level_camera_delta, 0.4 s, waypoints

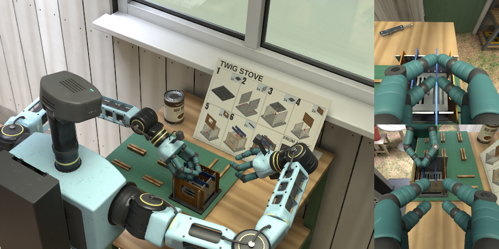R 174 1213 1224, -68 58 46, 56 0 83, 15, tips 19 -15 131, 19 16 131, -19 16 131, -19 -16 131. L 43 1289 1266, 70 53 -47, -56 0 -83, 0, tips 19 7 130, 19 -6 130, -19 -7 131, -19 8 131. Base. Camera 1415, 1 65 76, 100 -2 0

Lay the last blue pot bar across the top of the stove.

R500500500500500500499t500499501i500500500m500500500r500500500 L500501500500500500510t500508501i500491501m500494500r500506500 B500500500
